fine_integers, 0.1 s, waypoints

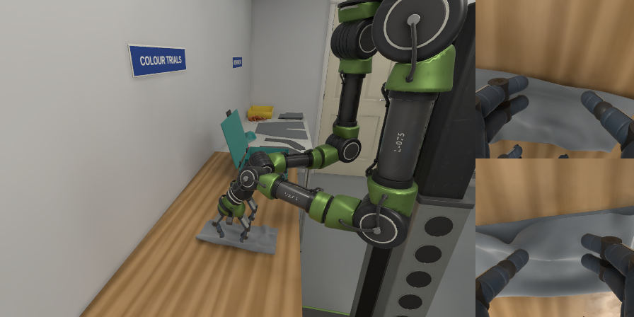R 433 -47 917, 0 6 -100, -100 1 0, 54, tips 0 -36 145, 12 35 146, -12 35 146. L 440 74 929, 0 -2 -100, 100 4 0, 54, tips 0 36 145, 12 -35 147, -12 -35 147. Base. Camera 283 736 1494, 19 -90 -38, -98 -20 0
43344,-4665,91710,-21859,22011,624,5380,0,-3592,14529,1152,3503,14644,-1152,3495,14637,43961,7449,92909,21660,22627,-232,5384,0,3614,14514,1152,-3503,14658,-1151,-3456,14675,0,0,0

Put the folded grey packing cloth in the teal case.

43228,-5097,90710,-21872,22069,542,5479,0,-3600,14539,1151,3562,14656,-1151,3559,14649,44197,5118,91309,21964,21995,-599,5391,0,3578,14513,1152,-3464,14651,-1151,-3468,14668,19,68,1
